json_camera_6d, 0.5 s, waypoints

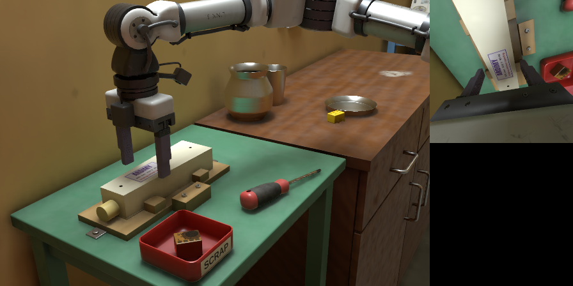R -117 33 772, 3 92 39, 78 22 -59, 78. Base. Camera 1179, -3 -92 -39
{"arm": {"position": [-0.117, 0.033, 0.772], "rotation": [0.627, -0.321, 0.709, 0.778, 0.219, -0.589], "gripper": 0.078}, "base": [0.000, 0.000, 0.000]}

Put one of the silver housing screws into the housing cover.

{"arm": {"position": [-0.090, 0.028, 0.757], "rotation": [0.064, -0.384, 0.921, 0.997, -0.015, -0.075], "gripper": 0.023}, "base": [0.000, 0.000, 0.000]}
